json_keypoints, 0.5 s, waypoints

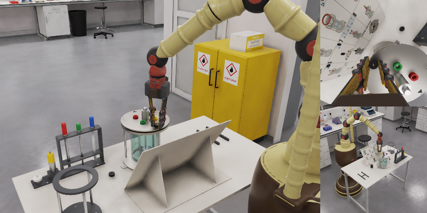R 542 284 235, 0 0 -100, 82 58 0, 24. Base. Camera -375 920 810, 74 -53 -41, -58 -82 1
{"arm": {"points": [542.5, 283.5, 355.1, 523.9, 271.3, 235.1, 560.3, 296.8, 235.1]}, "base": [0.0, 0.0, 0.000]}

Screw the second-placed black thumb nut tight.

{"arm": {"points": [542.7, 282.0, 355.1, 533.2, 286.9, 235.2, 551.4, 277.4, 235.1]}, "base": [0.0, -0.1, 0.000]}
